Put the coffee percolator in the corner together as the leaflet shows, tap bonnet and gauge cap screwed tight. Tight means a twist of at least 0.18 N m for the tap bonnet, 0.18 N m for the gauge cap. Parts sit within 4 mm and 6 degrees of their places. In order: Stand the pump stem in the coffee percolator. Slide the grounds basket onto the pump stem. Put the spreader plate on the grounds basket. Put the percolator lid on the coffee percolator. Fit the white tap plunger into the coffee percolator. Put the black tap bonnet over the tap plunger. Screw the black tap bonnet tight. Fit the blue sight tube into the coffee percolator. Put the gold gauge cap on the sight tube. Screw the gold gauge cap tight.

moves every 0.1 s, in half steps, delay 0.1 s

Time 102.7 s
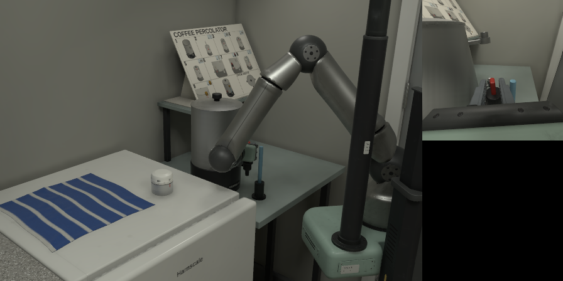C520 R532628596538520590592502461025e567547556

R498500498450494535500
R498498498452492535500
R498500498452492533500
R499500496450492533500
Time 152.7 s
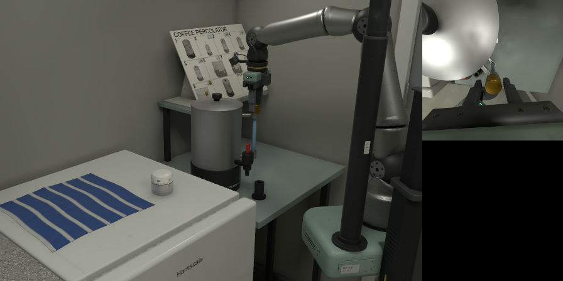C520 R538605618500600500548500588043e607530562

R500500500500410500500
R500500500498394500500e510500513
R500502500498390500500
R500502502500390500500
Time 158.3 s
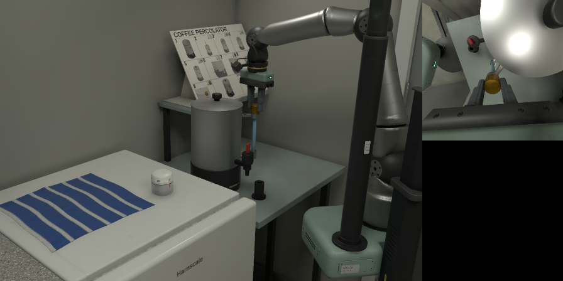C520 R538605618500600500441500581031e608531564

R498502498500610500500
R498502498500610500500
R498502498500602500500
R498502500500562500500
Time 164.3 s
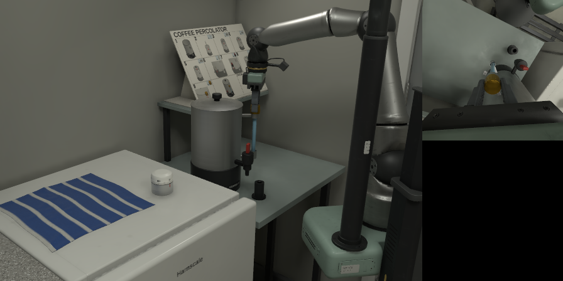C520 R538606618500600500469500405031e612531569

R500500498500610500500
R500500498500610500500
R500500498500610500500
R498500498500610500500
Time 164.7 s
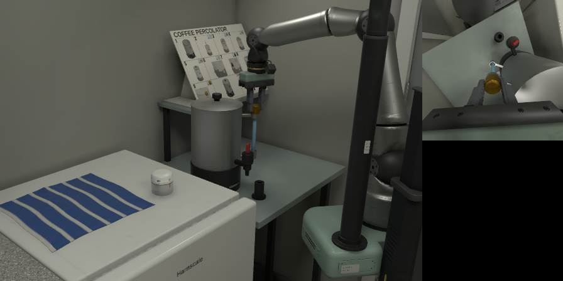C520 R538606618500600500408500461031e611531567

R498500498500610500500
R498500498500610500500
R498500498500610500500
R498500498500610500500
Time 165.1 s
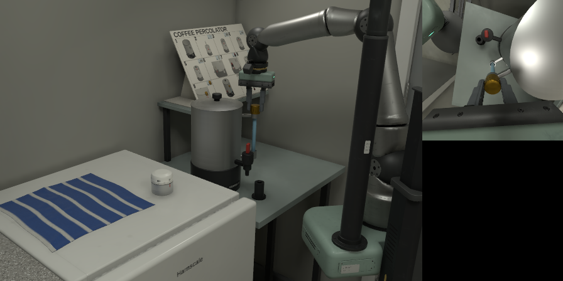C520 R538606618500600500410500544031e609531565

R498500498500608500500
R498500498500610500500
R500500500500612500500
R502500500500604500500
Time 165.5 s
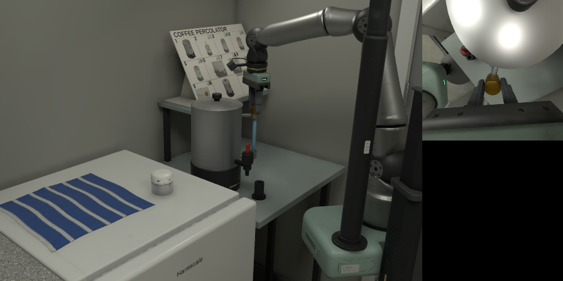C520 R537606618501600500473500596032e608530564

R500500498500566500500
hold
hold
hold
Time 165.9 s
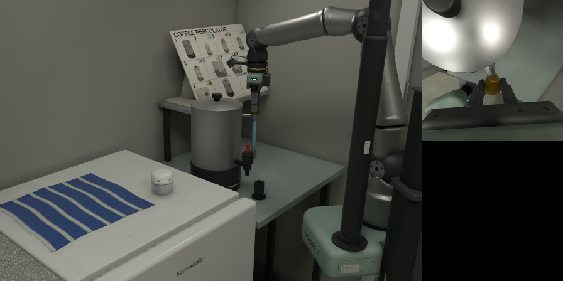C520 R537606618500600500522500598031e607530563

R502500498500502500529
hold
R500500500
hold
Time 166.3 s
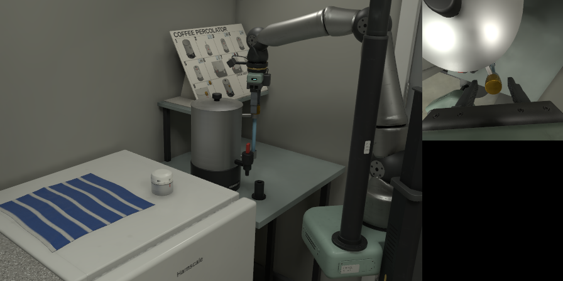C520 R538606618500600500523500597060e607530563

R502484500
R505454495
R522440481
R547444459
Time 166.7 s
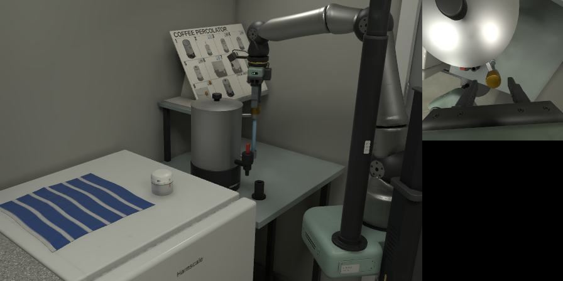C520 R539599617500600500523500597060e608530561

R559454449
R552468456
R532482471
R514492488
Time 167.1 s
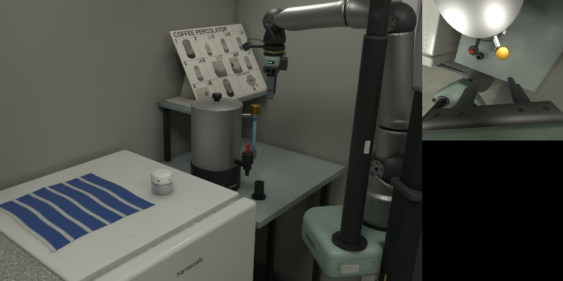C520 R549591608500600500523500597060e616527548

R504500497
hold
hold
hold
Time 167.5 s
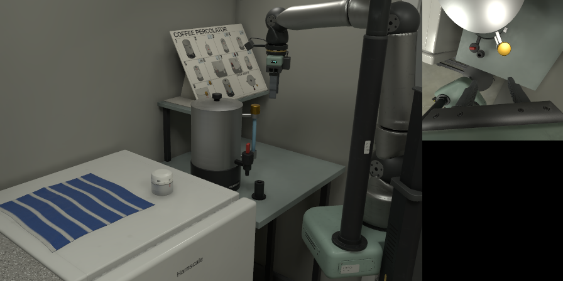C520 R551590607500600500523500597060e617526546

hold
hold
hold
hold
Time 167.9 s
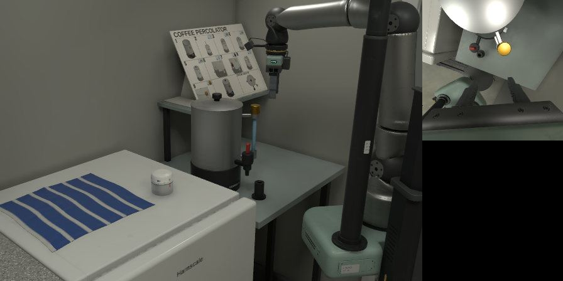C520 R551590607500600500523500597060e617526546

hold
hold
hold
hold
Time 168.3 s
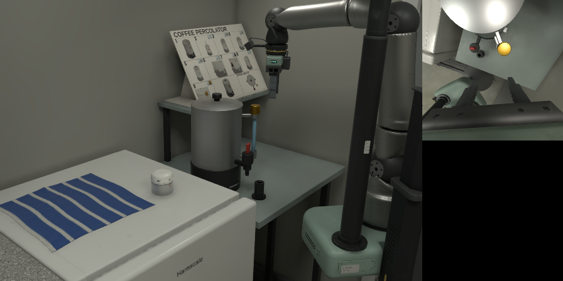C520 R551590607500600500523500597060e617526546

done
